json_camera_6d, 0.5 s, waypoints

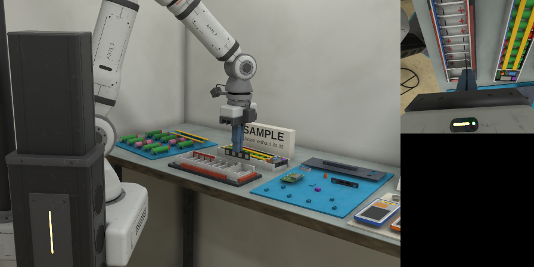R 103 38 1313, -1 97 24, 65 -17 74, 1. Camera 1257, 1 -97 -25
{"arm": {"position": [0.103, 0.038, 1.313], "rotation": [-0.763, -0.165, 0.625, 0.647, -0.174, 0.743], "gripper": 0.001}}

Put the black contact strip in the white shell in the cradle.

{"arm": {"position": [0.078, 0.035, 1.346], "rotation": [-0.757, -0.175, 0.630, 0.653, -0.174, 0.737], "gripper": 0.000}}
